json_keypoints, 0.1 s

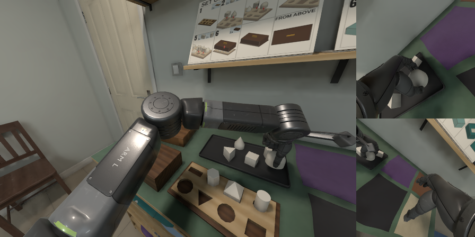R 440 -320 284, 0 0 -100, 100 0 0, 96, tips 15 -12 123, 21 106 124, 4 106 125, -13 107 122, -28 104 102. L 621 -35 77, 1 0 -100, -100 9 -1, 49, tips 15 -14 124, 24 -77 125, 6 -78 125, -10 -42 56, -22 -42 51. Base. Head 34 17. Camera 162 51 430, 72 54 -43, 56 -82 -10
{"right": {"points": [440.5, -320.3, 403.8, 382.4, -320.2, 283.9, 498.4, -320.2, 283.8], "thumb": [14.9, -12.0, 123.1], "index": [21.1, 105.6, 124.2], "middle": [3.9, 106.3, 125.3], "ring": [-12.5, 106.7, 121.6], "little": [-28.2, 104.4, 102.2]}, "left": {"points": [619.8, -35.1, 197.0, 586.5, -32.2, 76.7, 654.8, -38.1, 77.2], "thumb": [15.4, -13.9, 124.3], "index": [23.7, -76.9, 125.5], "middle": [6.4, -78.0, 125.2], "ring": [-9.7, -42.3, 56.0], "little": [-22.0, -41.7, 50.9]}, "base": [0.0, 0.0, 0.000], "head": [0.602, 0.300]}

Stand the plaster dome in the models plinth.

{"right": {"points": [440.5, -320.2, 403.7, 382.4, -320.0, 283.8, 498.4, -320.0, 283.7]}, "left": {"points": [615.2, -29.4, 217.7, 589.2, -27.2, 97.5, 642.6, -31.3, 97.8], "thumb": [16.2, -31.6, 121.3], "index": [22.7, -68.1, 124.2], "middle": [6.3, -68.6, 123.2], "ring": [-9.9, -41.7, 56.3], "little": [-21.6, -41.7, 50.9]}, "base": [0.0, 0.1, 0.001]}
